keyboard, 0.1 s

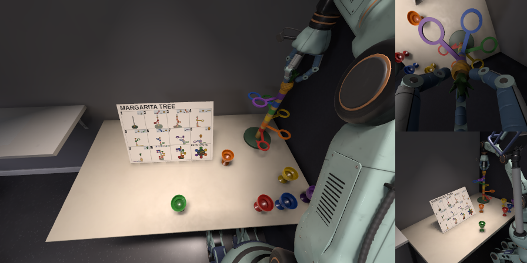R 342 275 472, 0 100 -1, 81 0 59, 34, tips 0 -28 147, 21 11 147, -21 11 147. Base. Camera 666, 0 79 62, 100 0 0

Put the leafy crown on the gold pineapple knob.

> z30 thumb 0 -8 0 index 7 4 1 middle -7 4 1
